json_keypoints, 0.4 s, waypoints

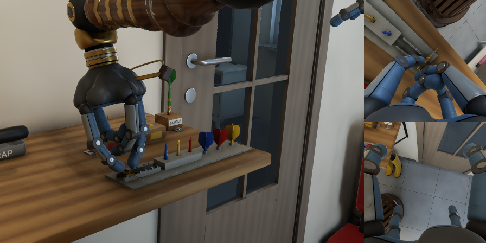R 591 -309 250, 56 31 -77, -5 -91 -40, 195, tips 0 -110 179, 109 0 179, 0 109 179, -109 0 179. L 540 305 40, -27 -15 -95, -90 -32 31, 0, tips 0 -18 151, 15 0 179, 0 24 111, -15 0 179. Base. Camera -262 566 363, 87 -41 -28, -41 -91 4
{"right": {"points": [524.0, -346.3, 342.5, 596.6, -210.9, 293.7, 585.3, -407.6, 206.5], "thumb": [0.0, -109.6, 178.9], "index": [109.4, 0.0, 179.0], "middle": [0.0, 109.4, 179.0], "ring": [-109.4, 0.0, 179.0]}, "left": {"points": [572.8, 322.9, 154.0, 530.9, 301.5, 43.2, 548.8, 307.9, 37.0], "thumb": [0.0, -17.7, 150.9], "index": [14.5, -0.2, 179.2], "middle": [0.1, 23.8, 111.2], "ring": [-15.2, -0.3, 178.7]}, "base": [0.0, 0.0, 0.000]}

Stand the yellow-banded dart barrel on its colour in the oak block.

{"right": {"points": [524.3, -346.1, 342.4, 597.0, -210.8, 293.5, 585.7, -407.5, 206.5]}, "left": {"points": [572.9, 322.8, 141.3, 531.1, 301.3, 30.5, 549.0, 307.7, 24.3], "thumb": [0.0, -19.9, 148.0], "index": [14.4, -0.1, 179.2], "middle": [0.1, 25.4, 110.7], "ring": [-15.0, -0.2, 178.7]}, "base": [0.0, 0.1, 0.000]}
